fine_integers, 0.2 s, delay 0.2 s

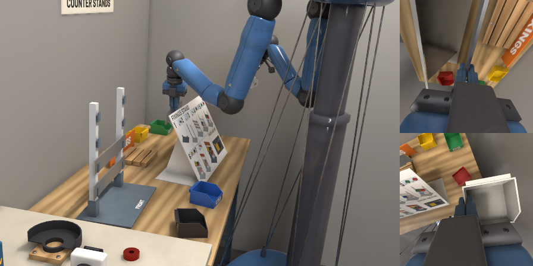R 422 -219 325, 47 16 -87, 29 -96 -1, 7. L 494 168 224, 9 -15 -98, 87 49 0, 8. Base. Camera -712 1483 695, 60 -74 -30, -76 -64 8
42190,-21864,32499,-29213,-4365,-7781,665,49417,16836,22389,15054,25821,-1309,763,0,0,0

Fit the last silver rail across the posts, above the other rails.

42197,-21656,32558,-29247,-4380,-7784,0,49430,17050,22381,15042,25805,-1348,0,-139,2082,1324
